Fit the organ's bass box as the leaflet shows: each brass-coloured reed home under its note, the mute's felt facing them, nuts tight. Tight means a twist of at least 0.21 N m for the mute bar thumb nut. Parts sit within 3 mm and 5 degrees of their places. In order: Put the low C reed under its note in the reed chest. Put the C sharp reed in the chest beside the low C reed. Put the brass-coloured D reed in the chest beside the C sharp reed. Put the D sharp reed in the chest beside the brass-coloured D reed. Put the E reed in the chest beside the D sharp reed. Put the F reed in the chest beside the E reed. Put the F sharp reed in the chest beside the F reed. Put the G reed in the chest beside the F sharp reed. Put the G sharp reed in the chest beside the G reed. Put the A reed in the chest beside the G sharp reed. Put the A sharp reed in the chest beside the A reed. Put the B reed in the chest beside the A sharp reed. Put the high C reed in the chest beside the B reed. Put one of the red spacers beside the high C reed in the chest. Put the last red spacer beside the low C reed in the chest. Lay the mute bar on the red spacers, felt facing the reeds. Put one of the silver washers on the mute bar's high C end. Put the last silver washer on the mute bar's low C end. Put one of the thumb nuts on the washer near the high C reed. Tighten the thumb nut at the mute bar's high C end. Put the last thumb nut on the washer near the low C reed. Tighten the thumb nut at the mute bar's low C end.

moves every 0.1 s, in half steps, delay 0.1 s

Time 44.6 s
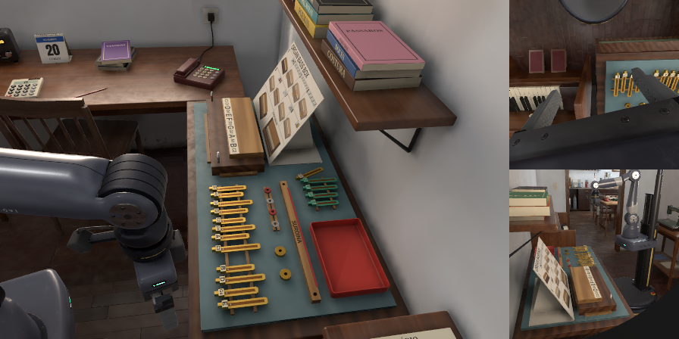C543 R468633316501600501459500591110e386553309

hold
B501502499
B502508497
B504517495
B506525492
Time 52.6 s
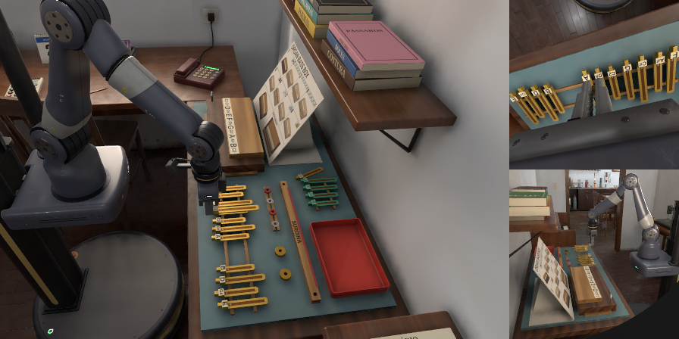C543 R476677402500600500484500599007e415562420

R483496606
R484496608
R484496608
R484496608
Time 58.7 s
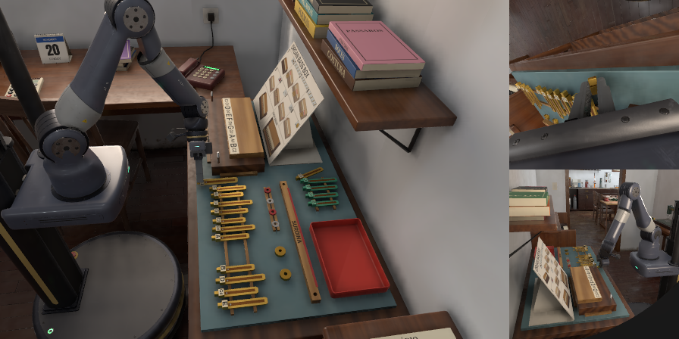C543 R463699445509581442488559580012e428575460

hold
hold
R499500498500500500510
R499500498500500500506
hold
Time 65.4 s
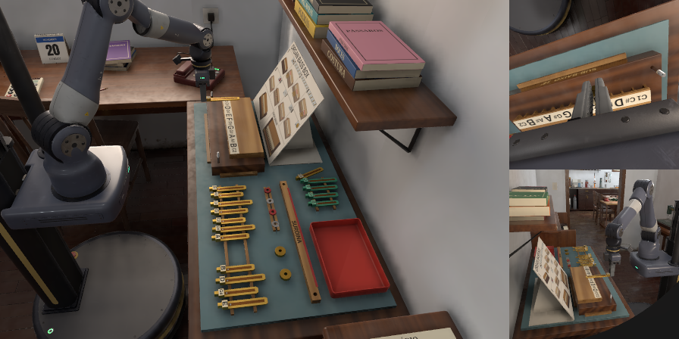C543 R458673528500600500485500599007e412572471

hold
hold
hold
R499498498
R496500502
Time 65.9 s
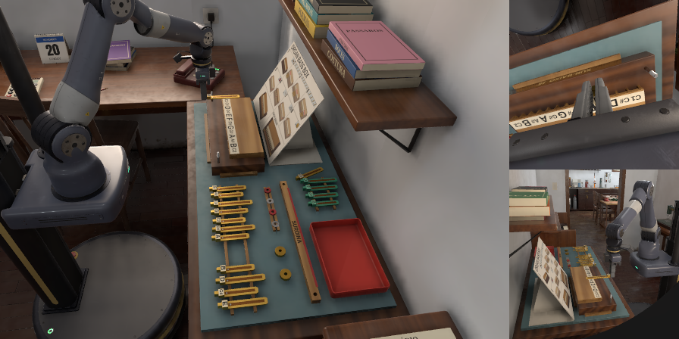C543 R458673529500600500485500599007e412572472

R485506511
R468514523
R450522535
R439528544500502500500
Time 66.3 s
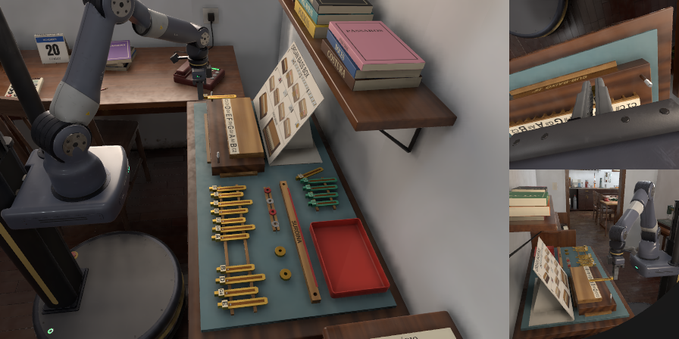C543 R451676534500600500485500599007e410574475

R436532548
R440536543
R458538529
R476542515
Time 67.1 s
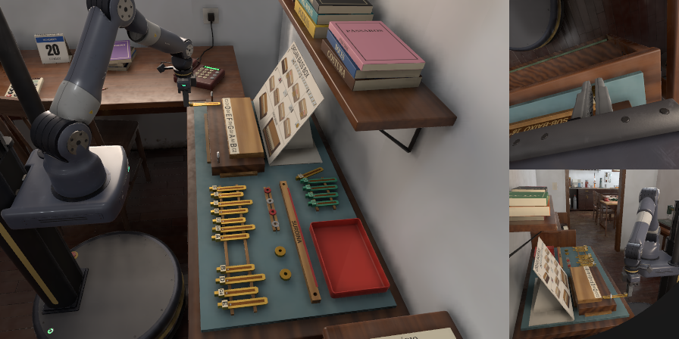C543 R438692545500600500486500599007e408581486

hold
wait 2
R518498501
R537498504
R545500504
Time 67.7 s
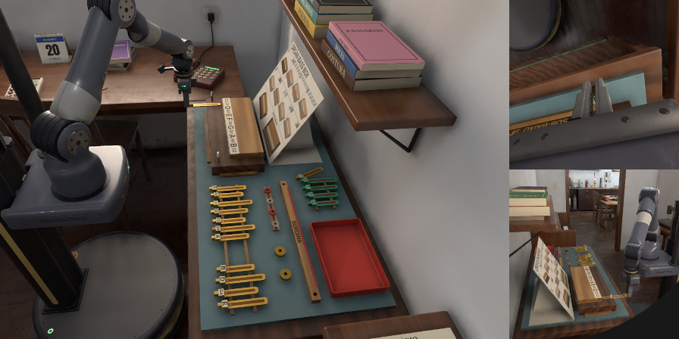C543 R441692545500600500486500599007e410582486

R544500505
R546498506
R545498504
R548498505
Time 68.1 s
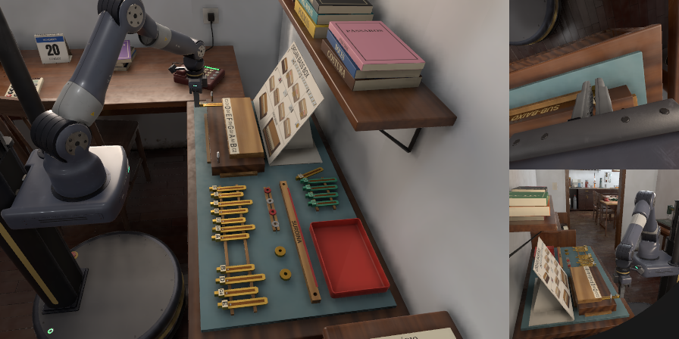C543 R451692547500600500486500599007e415586487

R544500505
R546500506
R544498505
R537498504
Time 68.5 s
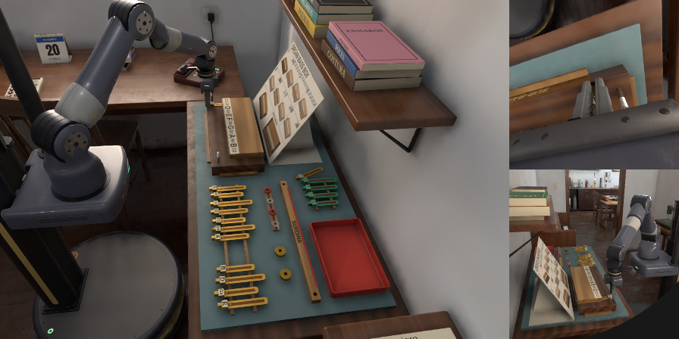C543 R461692548500600500486500599007e421591488

R527500501
R518500501
R513500501
hold
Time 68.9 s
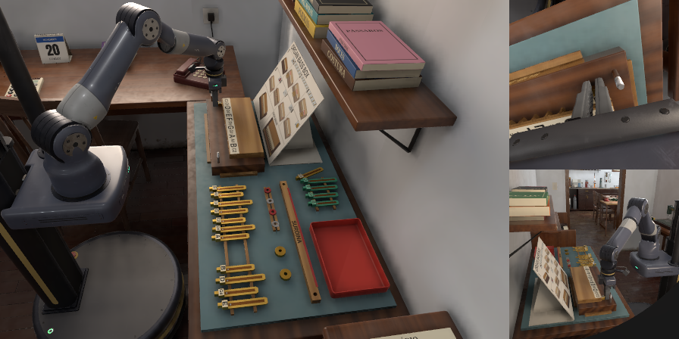C543 R466692549499600500486500599007e423594489

R506500499
hold
R504500500501500497500
hold
hold
R499498498500500500500
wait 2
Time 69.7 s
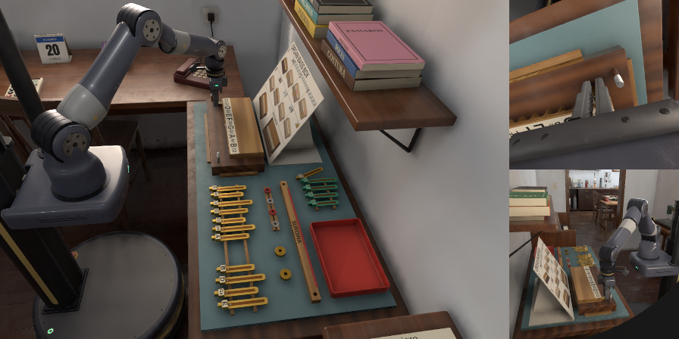C543 R467692549499600500486500599007e423594489

hold
R499498498
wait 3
R499498498500500500510
hold
hold
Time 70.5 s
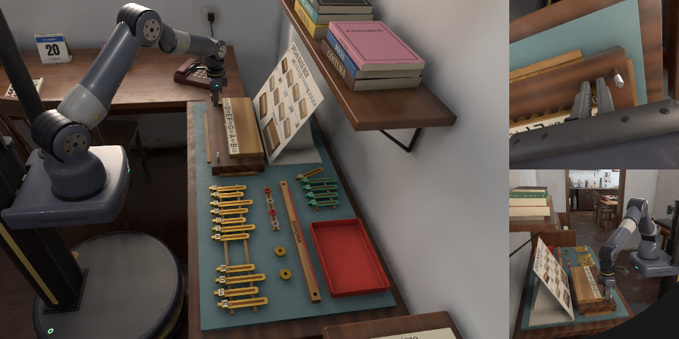C543 R467692549499600500486500599017e423594489

hold
hold
R499486498
R499464498501500497500
R493444488
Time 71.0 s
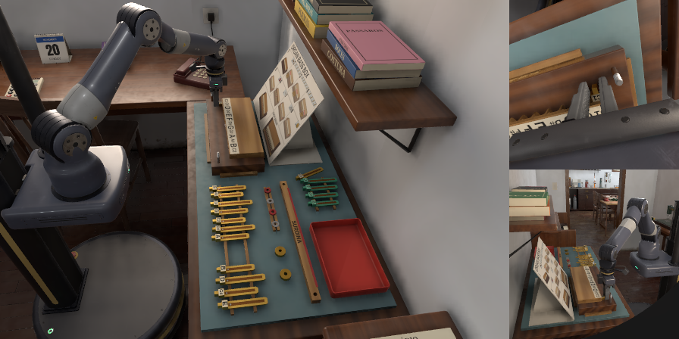C543 R467689549500600500486500599017e422592488

R483432470500500500505
R486446443
R496474417
R504494400
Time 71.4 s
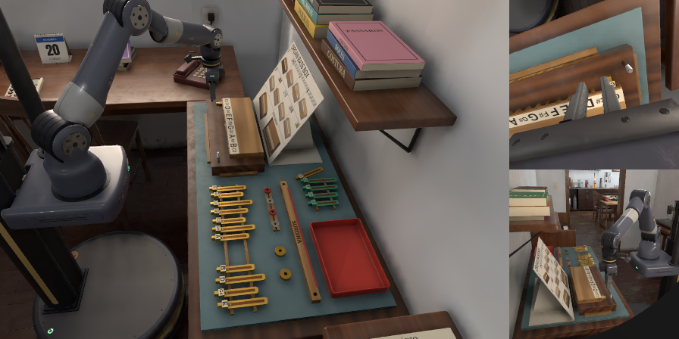C543 R465679537500600500486500599022e418580479

R506498395
R505498395
R505498395
R505498395
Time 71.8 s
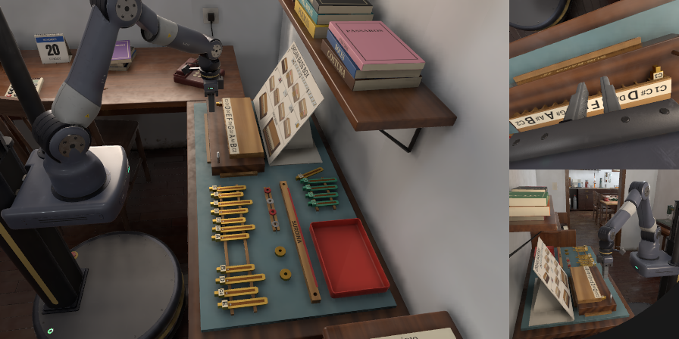C543 R466679514500600500486500599022e417571466

R505498397
R505498397
R506498395
R505498397
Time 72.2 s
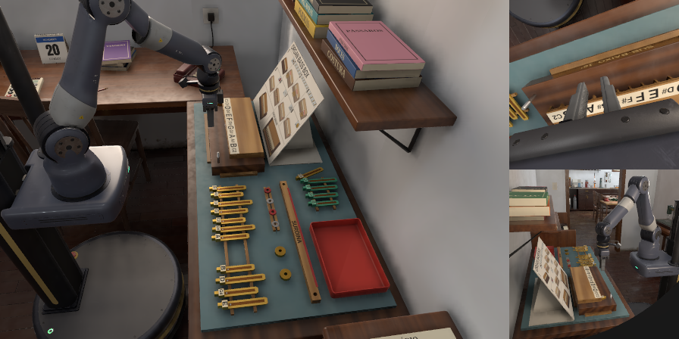C543 R468679492500600500486500599022e415566454

R506498395
R505498397
R506498395
R506498399498498501500
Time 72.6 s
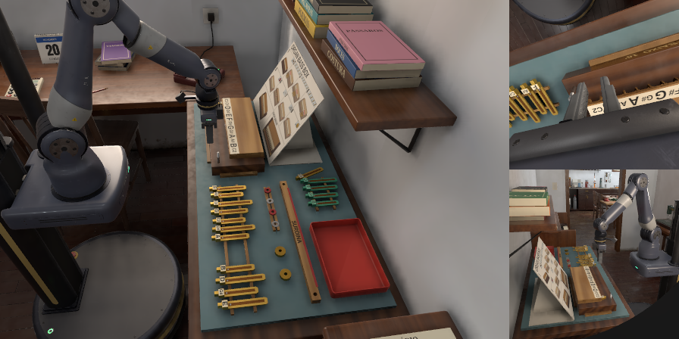C543 R470678469500600500486500599022e413562444

R506498399
R505500397
R505502397500500500500
R506506399
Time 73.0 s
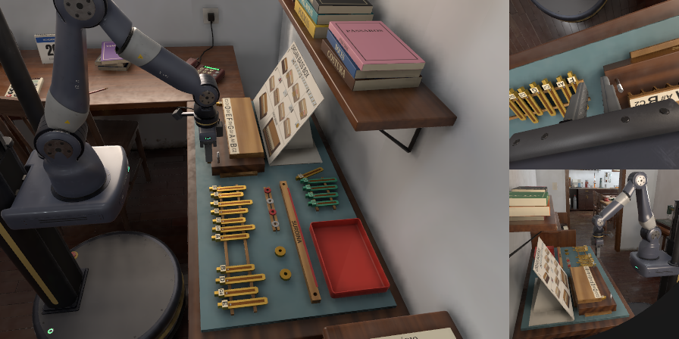C543 R471679446500600500485500599022e412561435

R507510396498500501510
R505522406
R505534417
R504540439
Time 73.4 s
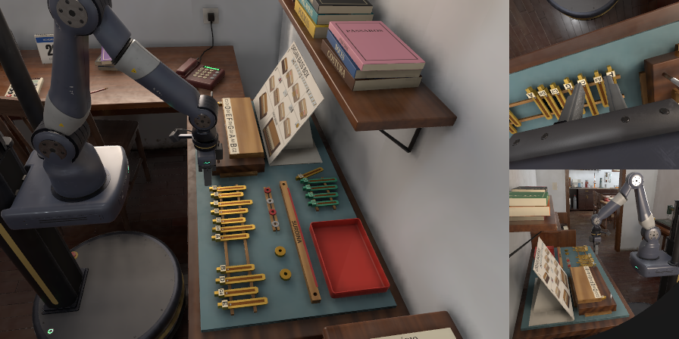C543 R473684425500600500485500599032e417562427

R502538469
R500528489
hold
hold
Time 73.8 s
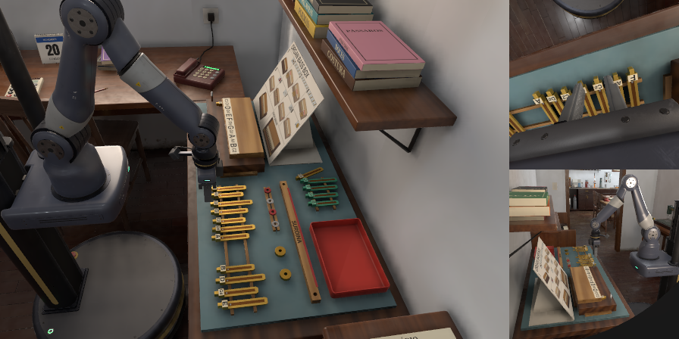C543 R473690421500600500485500599032e421565425

R500502500500500500485
R500516500
R500532500
R500540500
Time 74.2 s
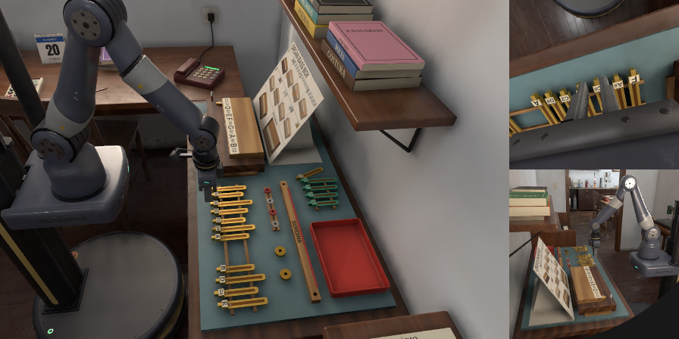C543 R473693421500600500485500599017e424566425

R500540500
R500530500
R500518500
R503508501
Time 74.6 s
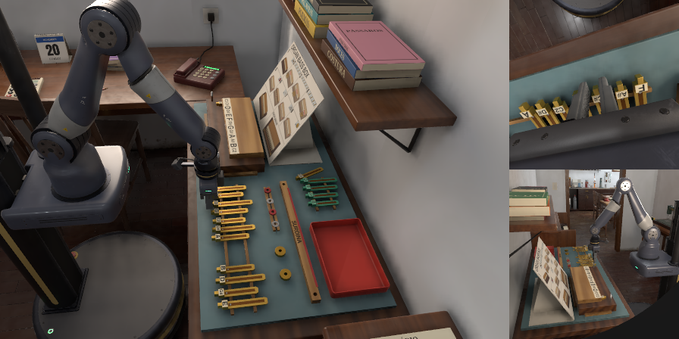C543 R473700421499600499485500599017e430570424

R504504500
R504502500
hold
hold
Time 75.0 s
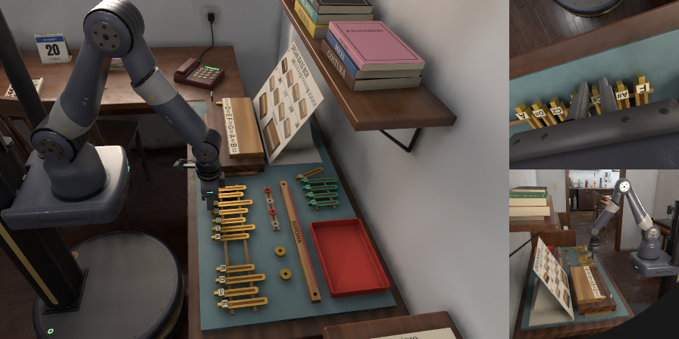C543 R474701421500600499485500599017e431570425

R499498498502500499483
hold
hold
hold
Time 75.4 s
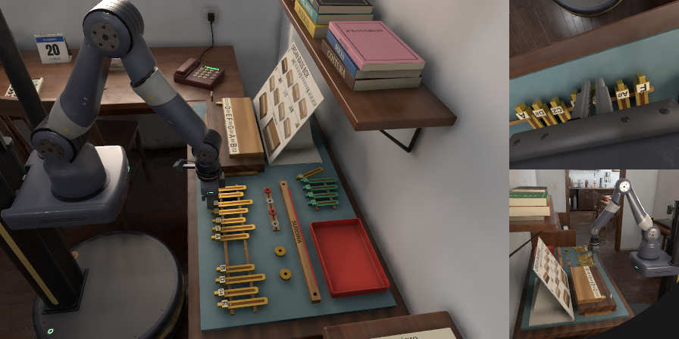C543 R474701421500600500485500599007e430570424

hold
hold
R498476501
R497452503
R492428512
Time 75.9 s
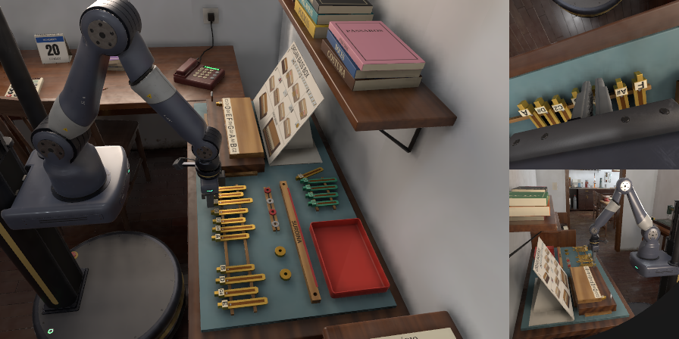C543 R474696422500600500485500599007e426568425

R486416523
R473422544
R463440566500502500500
R455464581
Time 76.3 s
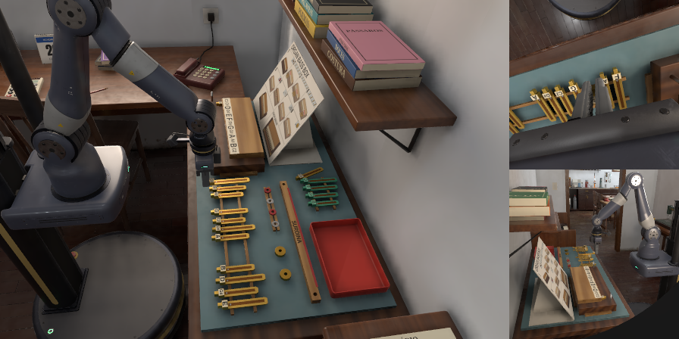C543 R469680431500600500485500599007e411560429

R452484586500500500500
R451496589
R451500589
R450500591
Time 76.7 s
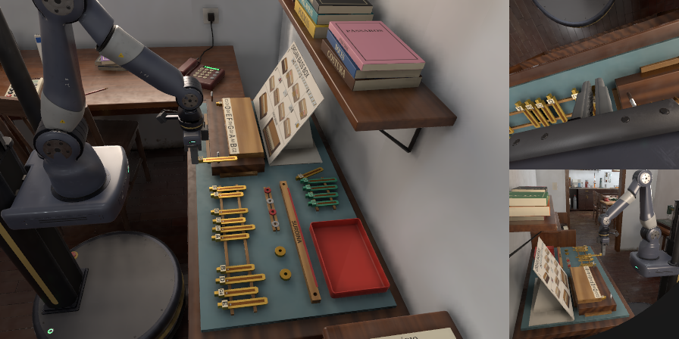C543 R458678451500600499485501599007e403557435

R456502593
R463506595
R470508596
R476510600
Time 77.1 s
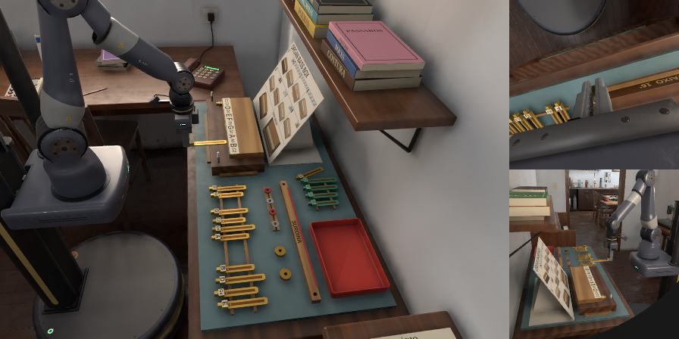C543 R450679472500600499485501599007e401558443

R482514599502500499500
R487516601
R487514601
R487514601
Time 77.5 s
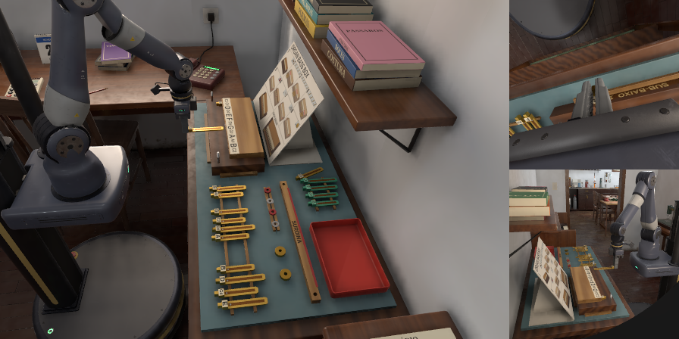C543 R446682494500600499485501599007e405561454

R486514602
R487514600
R488514597
R488514597
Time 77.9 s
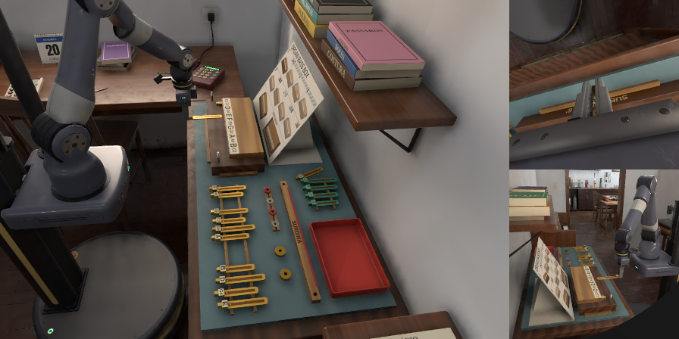C543 R443685516500600499485500599007e407568468

R487514595
R489516579
R490518563
R494522542
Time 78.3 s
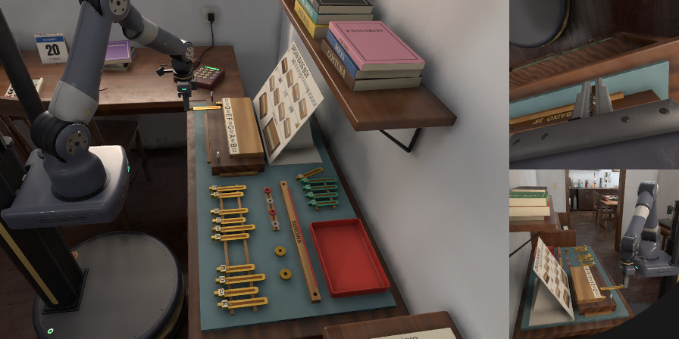C543 R440689535500600500485500599007e408575479

R496524526
R497516512
hold
hold
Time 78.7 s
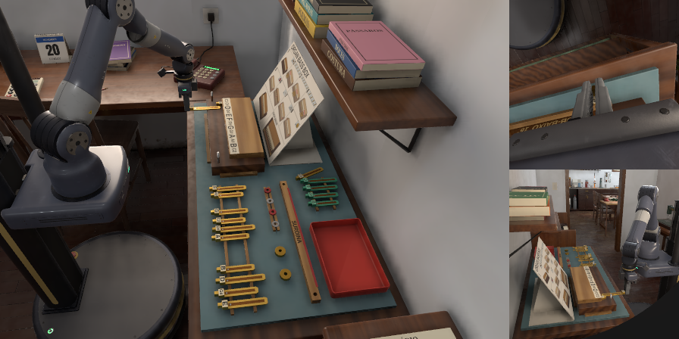C543 R439692539500600500485500599007e409578483

hold
R501498497499500498500
R504498498
R520498500
R538498503
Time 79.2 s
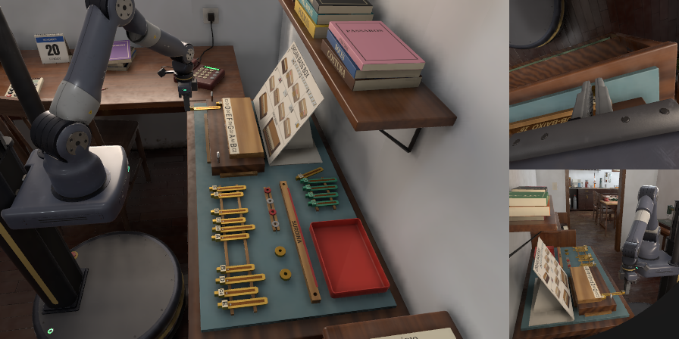C543 R440692539500600500485500599007e409579483

R550498504
R553498505
R553498507
R553500505
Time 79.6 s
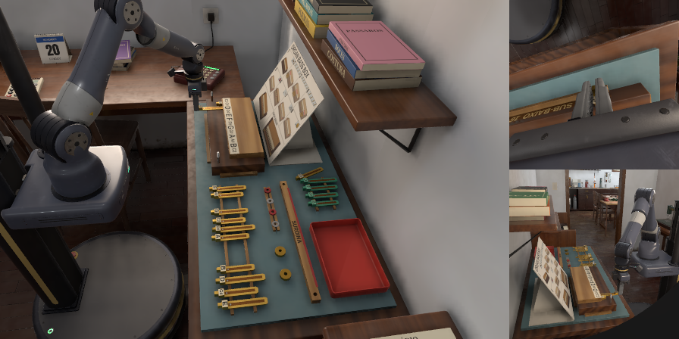C543 R451692540500600500485500599007e415583484

R553500505
R550498504
R545498504
R538498503
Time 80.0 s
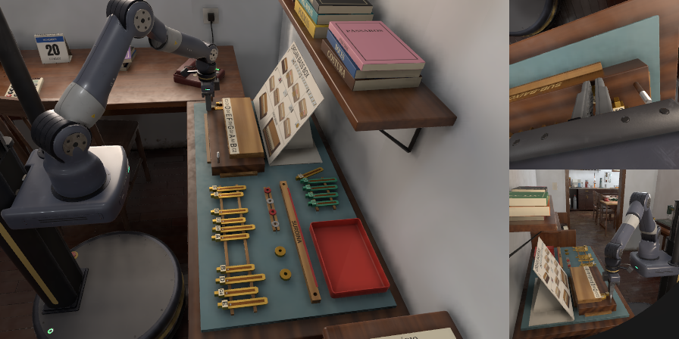C543 R463692542500600500485500599007e421588485

R528498503
R518500501
hold
hold
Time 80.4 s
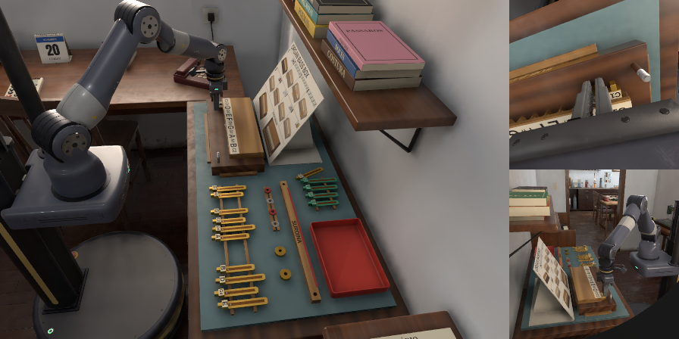C543 R468692542500600500485500599007e423590486

R499498498
hold
hold
hold
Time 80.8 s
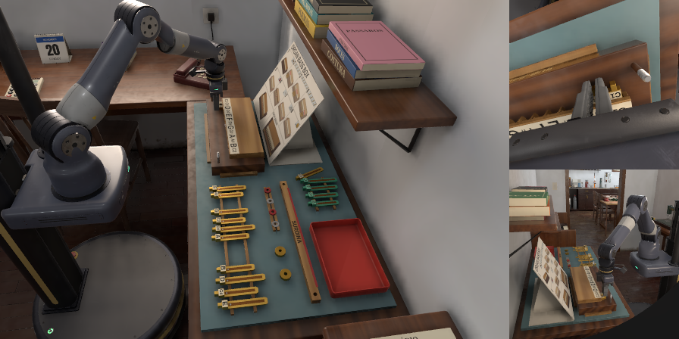C543 R468692542500600500485500599007e423590485

R501498497500500500510
hold
hold
hold
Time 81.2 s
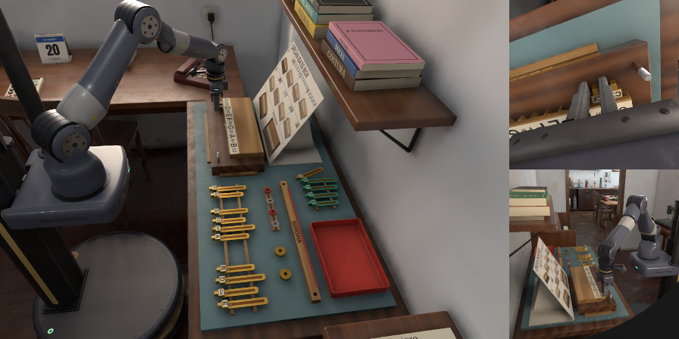C543 R468692542500600500485500599017e423590485

R497498499
R497480499
R497456497
R491438480
R483434457500502500505
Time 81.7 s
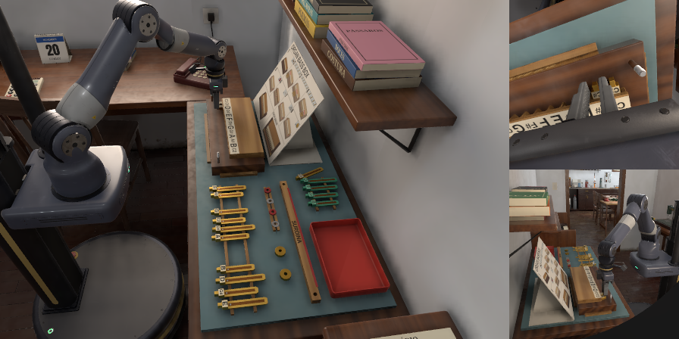C543 R467686542500600500485500599017e421585482

R489452429
R500480404
R508496392
R509498389
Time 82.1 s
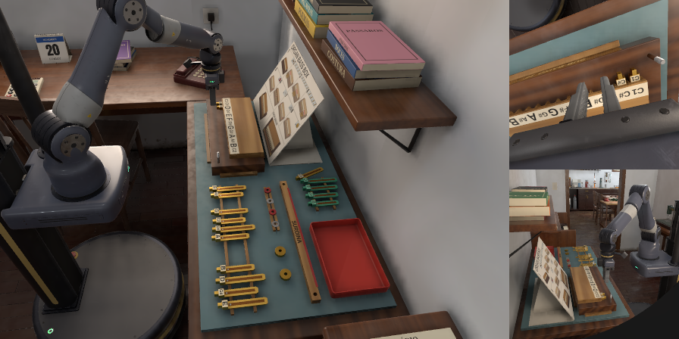C543 R466679525500600500486500599022e418574470

R509498389
R509498389
R509498391
R509498389500498500500
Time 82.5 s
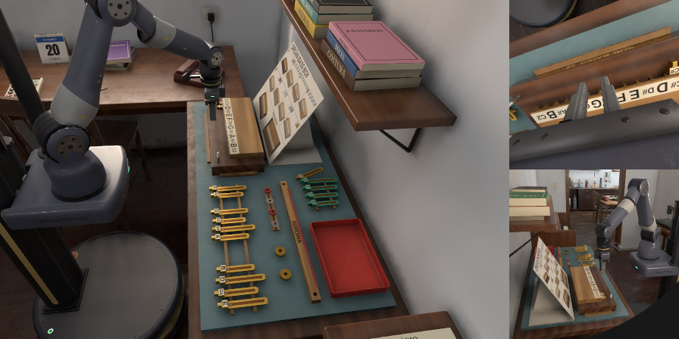C543 R469678501500600500486500599022e416567457

R509498391
R509498389
R509498389
R509500391
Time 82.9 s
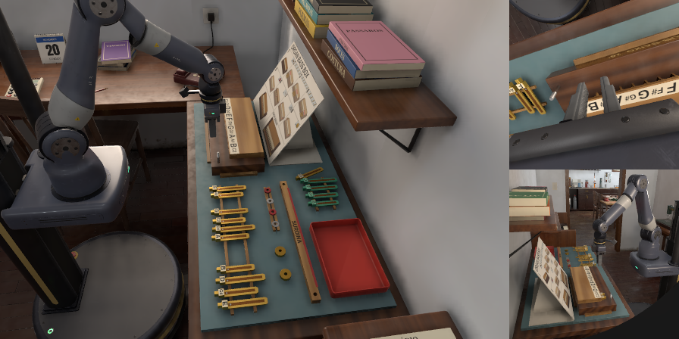C543 R471678477500600500485500599022e415563446

R509500391
R509498391
R509498391498500501500
R509500391
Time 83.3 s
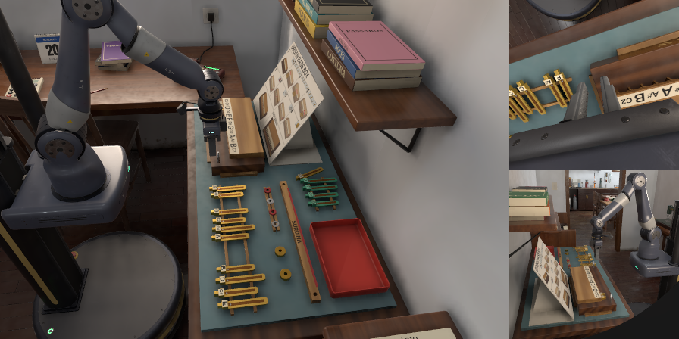C543 R474678453501600500485500599022e414561436

R511498390
R509498391
R510500393
R512500392500500500500
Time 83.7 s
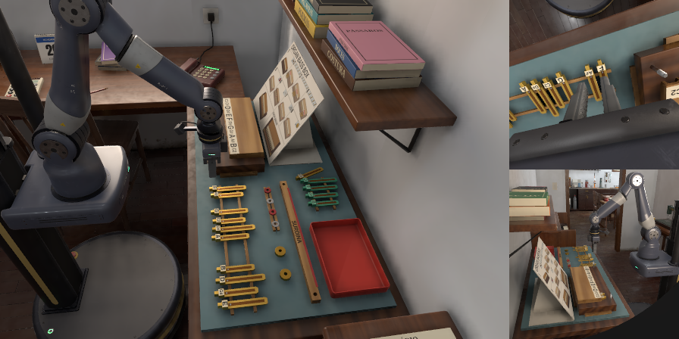C543 R476678429500600500485500599022e415561427

R511498390
R511498390
R510500393
R510500393
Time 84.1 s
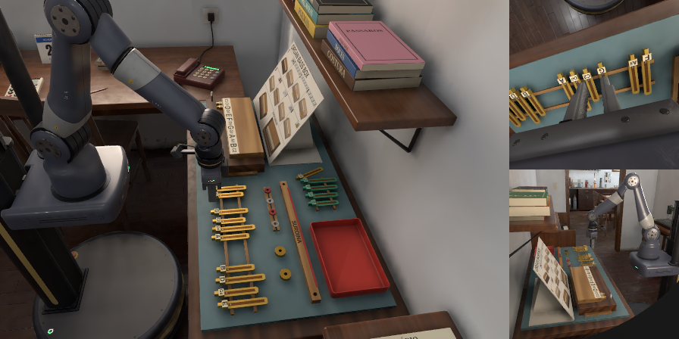C543 R478678405500600501485499599022e418563417

R512502392
R512504392498500501510
R511508390
R509512396
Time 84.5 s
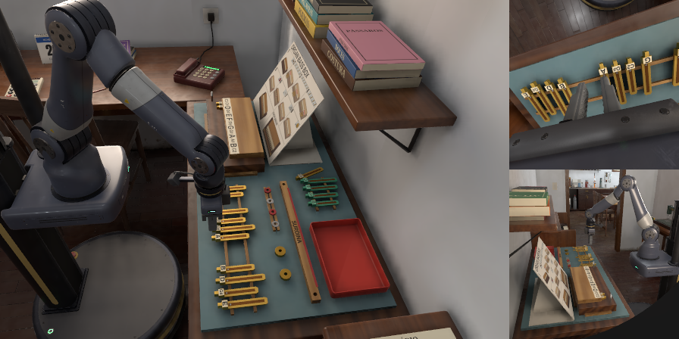C543 R481679380500600500485500599028e422568406

R509524400
R507538412
R505544441
R502540471
